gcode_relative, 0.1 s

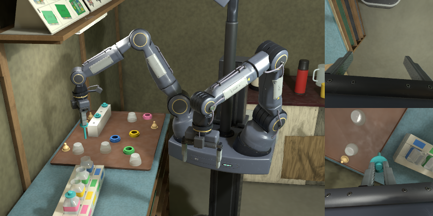R 247 -605 235, 0 0 -100, 65 76 -1, 17. L 445 15 279, 0 0 -100, 0 100 0, 110. Base. Camera 1516 304 988, -84 -34 -41, -37 93 -1

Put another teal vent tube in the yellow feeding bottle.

T1 G91 G1 X22.1 Y10.8 Z2.5 A0.0 B0.0 C0.0 S13.9
